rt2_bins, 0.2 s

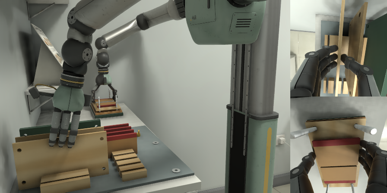R 457 -533 926, 2 0 -100, -100 -3 -2, 104, tips 0 -65 145, 23 56 147, 0 56 146, -23 56 146. L 674 234 992, 25 0 -97, 1 -100 0, 5, tips 0 13 145, 23 -11 147, 0 -10 147, -23 -10 147. Base. Camera 640 908 1236, -28 -94 -21, -96 29 -3

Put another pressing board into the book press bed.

0 128 129 134 128 128 128 41 128 127 128 128 129 128 128 130 128 128 129 128 128 128 128 128 128 128 255 128 127 128 128 130 128 128 130 128 128 130 128 128 128 128
